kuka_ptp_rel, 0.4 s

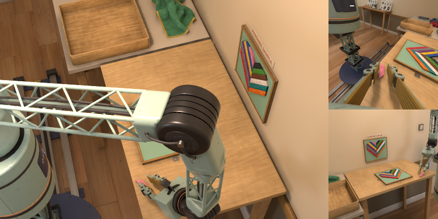R joints 34 71 109 -150 -51 0, 474 -145 867, -34 70 -63, 90 44 0, 32. Torso joints 349. Camera 363 -850 2343, 15 56 -82, 95 -30 -3

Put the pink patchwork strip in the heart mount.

PTP_REL {A1 -0.19, A2 1.54, A3 -0.53, A4 0.59, A5 0.87, A6 -0.64}
